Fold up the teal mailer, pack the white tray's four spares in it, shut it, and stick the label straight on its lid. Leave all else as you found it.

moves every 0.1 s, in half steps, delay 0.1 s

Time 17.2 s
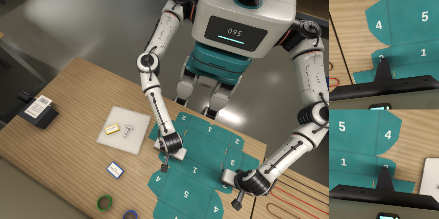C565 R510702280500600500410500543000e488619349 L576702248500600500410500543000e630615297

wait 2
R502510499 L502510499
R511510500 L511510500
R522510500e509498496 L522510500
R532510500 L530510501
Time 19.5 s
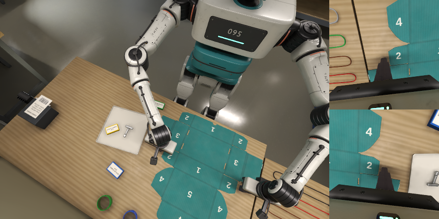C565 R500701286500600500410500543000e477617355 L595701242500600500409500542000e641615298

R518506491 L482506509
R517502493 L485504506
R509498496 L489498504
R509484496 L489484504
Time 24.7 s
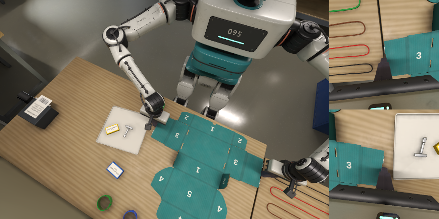C565 R493699319498600501410498543000e453614379 L624699257502600499409502542000e674609309

R536454483497498493500 L463456515503500507500
R542462481496498489500 L459464516507500512500
R545472478490500480500 L454474518510502520500
R539488480489500477500e490500517 L459488516511502522500
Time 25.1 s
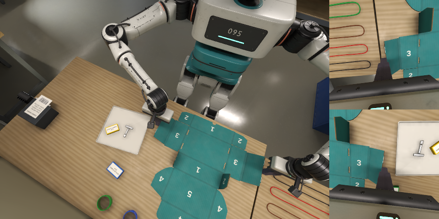C565 R498689317501600500409500543000e454611377 L619689260499600501409499542000e674606309

R507506497496500489500 L492506501504500511500
R467516515505500507500 L531520486498500494500
R449514524506500515500 L549518478495500487500
R453510529506500515500 L552512484492500486500
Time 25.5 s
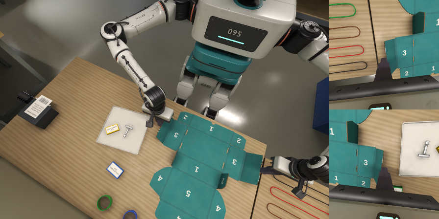C565 R499689316507600498410507542000e453610380 L618688260493600504410492542000e675607310

R501506547 L536508531494500490500e530490521
R557504563 L512504585499500496500e546490535
R585504568501500502500 L500502608e551494542
R590508559 L490510605e537496533
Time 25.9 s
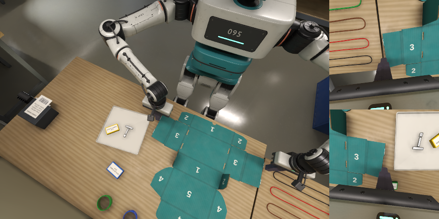C565 R499690326500600500409500543000e451610383 L625690267501600500410501543000e681606314

R594522536 L468524594
R591530513 L452530579
R557524503 L465522546
R517508500 L487508516
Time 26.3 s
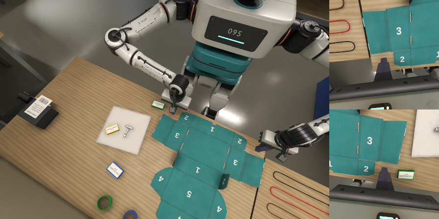C565 R519694335499600501409499542000e457615374 L619694287501600500409501542000e685607318

hold
R500500500
R502504499 L499502498
R501520497499500498500 L497520499
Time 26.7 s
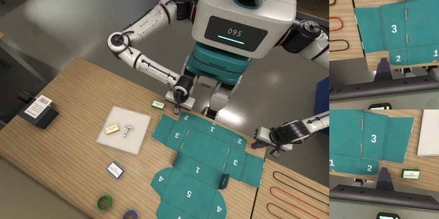C565 R522696335499600501409499542000e458616372 L618695290500600500410500543000e684607317

R503534497e501514502 L494536500
R505534496e505510496 L492536501
R509526494 L491526504
R515514494 L486512508
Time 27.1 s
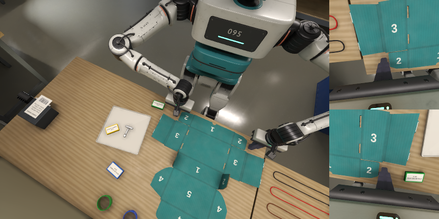C565 R522701334500600500409500543000e459618372 L617701290501600500409500542000e682609315

R518504491 L482504509
R518502491 L484502508501502502500
R512498493 L491498504
R510484494499500496500 L491484504
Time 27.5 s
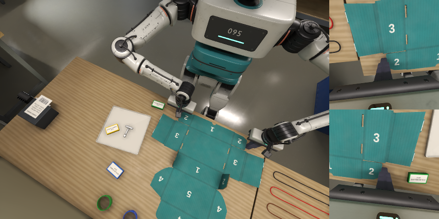C565 R524703333499600501410499543000e462619370 L615702291501600500409501542000e681610314

R514464492 L487466505
R525446488 L475448512
R529446486 L471446514
R502482499 L496482501
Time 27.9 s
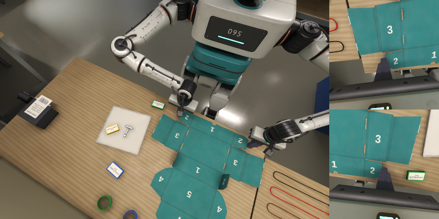C565 R526696333499600501410499543000e462617368 L613696291502600499410502543000e681609314

R471526514 L527526487
R475546512 L526546490
R498542501499500496500e497516508 L504544500501500504500e499506503
R512520493492500486500e487508520 L489522504508500514500
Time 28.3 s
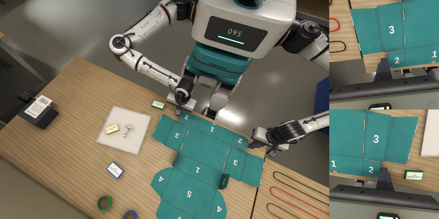C565 R524698334501600500410500543000e460618371 L615698290500600500410500543000e683609316

R518494491487500473500 L483494507513500527500
R524476490485500467500 L477476511515500533500
R533470485485500467500 L466470518515500533500
R549474478486500469500 L451474524514500531500
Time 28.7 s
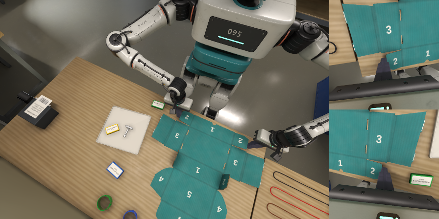C565 R526699332517598493411518542000e454619379 L613699291484598508411482542000e687609319

R564480471486500471500 L437484531513500527500
R565490470491500482500 L433492533509500518500
R563488469494500491500 L436488529504500509500
R560496472498500494500e533508453 L438496529502500506500
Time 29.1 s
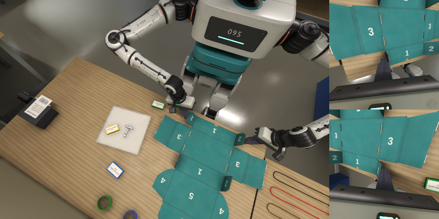C565 R538694327535592484416538540000e454622382 L602694297466593517416462540000e687609320

R554510474499500496500 L444510527502500506500
R546526480499500496500 L455524522502500506500
R536532483498500494500 L466532518e478510483
R522530489 L478530511501500502500
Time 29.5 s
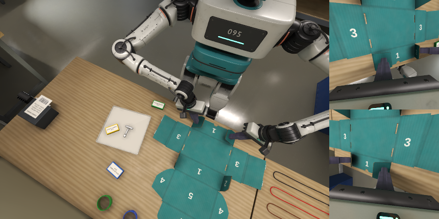C565 R550696321538591483418541539000e461625373 L589696302463591518418459539000e682612315

R510518494498500501500 L489518504
R494488502503500507500 L506488498496500495500
R485456506503496512500 L516462492493504488510
R494438502490474513500 L518440491486528493507
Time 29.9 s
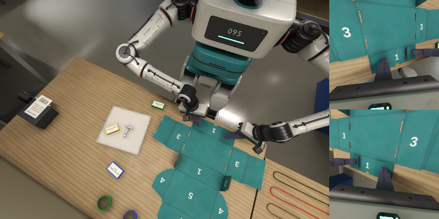C565 R552699320537592483417540539000e464627370 L587698304464592517417460539000e680613314

R513436495476452510510 L513432495482554498510
R527444487471442507507 L513434495481564501500
R535456484470438505530e509468479 L511442496482566503526
R548478481468438506500 L512464497482566503500
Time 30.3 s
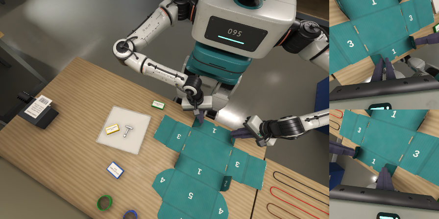C565 R554685319535592480407537507000e464619367 L590684302472595516435469569009e680607313

R558498477468440506540 L514484497481566501540
R563510475468440506540 L514496497481566501531e496488495
R565516474468440506540 L514500499481564501530
R568522475468440506540 L514504499481564501500
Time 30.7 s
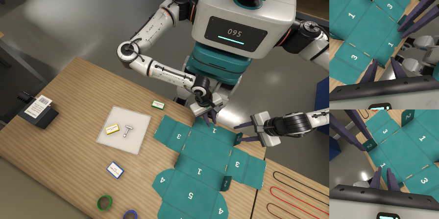C565 R566684314541588476415527456031e470617360 L593679301478596515478480596049e680605313

R570528475468440506540 L514506499481566501521
R569534473468440506530e554506468 L514506499482566503500
R565534474471444507500 L514504497482562503500
R538520483480466504500 L510502498487538501500
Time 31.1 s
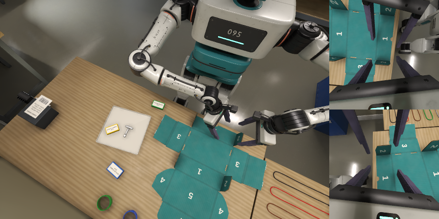C565 R581690309548585476444509418100e481620353 L597680301483598510527495596090e680605313

R511506496494488500500
hold
hold
R509528490500504500500 L507538491
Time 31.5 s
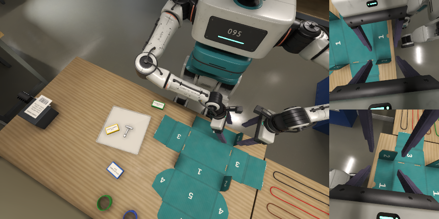C565 R586692307550584477458500409100e485620351 L598680301484598507543500590090e681605314

R515552483 L510570483500502500500
R511554489 L505560481
R503540497498502501500 L496530480
R499526503 L489506478
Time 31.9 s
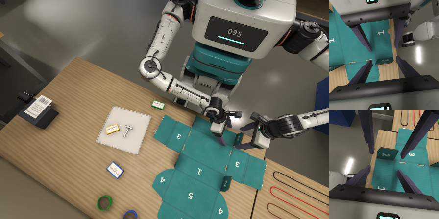C565 R589700304550584476457500410100e489625351 L599691298484598508544500590090e680608313

L488492475
L487478467
L482468460
L477468453
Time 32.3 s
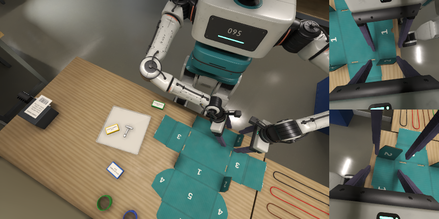C565 R589700304549583473455497411100e489626351 L597690294485598508544499590091e677608311

L478474449
L475482443e471490481
R501524508507498502467 L473492444e471490481
L476502445
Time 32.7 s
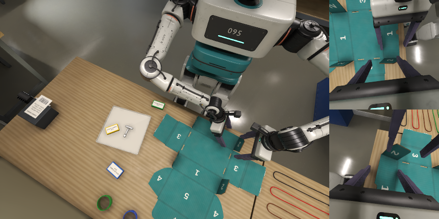C565 R588701304549583473456497410101e489626351 L593683285486598510544497590092e671606307

R498524507507500502460 L480512450
R495522498507500502460 L485520461493498505500
R491518488506500500460 L490526474
R490516487506500500460e504494499 L493528483
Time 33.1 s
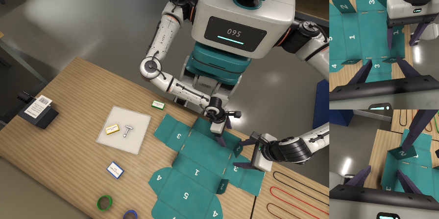C565 R588701302549583473456497410086e489626351 L589680277486598511544496590091e665605303

R491514488509498501460e506494498
R487512484509498501490e506498498
R487510479508500499490 L508530510
R493512488508498499473
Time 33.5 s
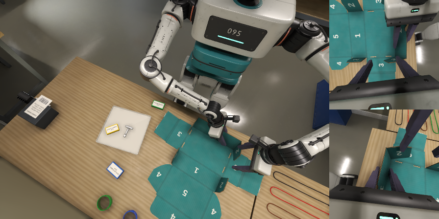C565 R585700297548583473455497411027e489624350 L588682275485598509544498590090e663605303

hold
L503516501
hold
hold
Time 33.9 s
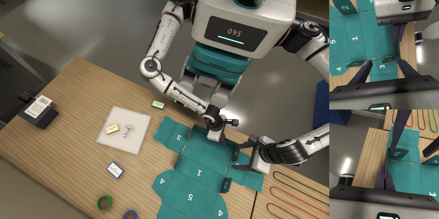C565 R584700294549583474456498410003e489624350 L588683275485598509543499590090e665606303

L501502497
L496486491
L491468478
R504512509 L478468455
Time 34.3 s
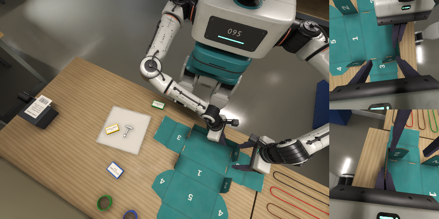C565 R584700294549583474456498410003e489624350 L588682275484598508543499590090e665605303

L467484433
L463496422
L462502420
L462514420
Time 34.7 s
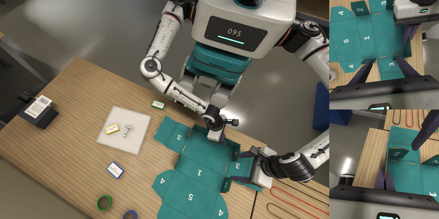C565 R584700295549583474456498410003e489624350 L582678262484598508543499590090e654605299

L467524427
L480518454
hold
hold
